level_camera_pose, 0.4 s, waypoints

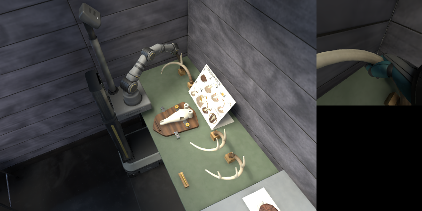R -7 1316 1590, -52 84 19, 66 24 71, 0, tips 29 61 82, 16 34 56, 5 32 55. Base. Camera 1460, -7 79 61, 100 9 0
R498829647448584519566524571000t500500500i500500500m500500500 B500500500

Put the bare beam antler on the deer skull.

R498825647449584519565524572000t498509492i500502493m500504496
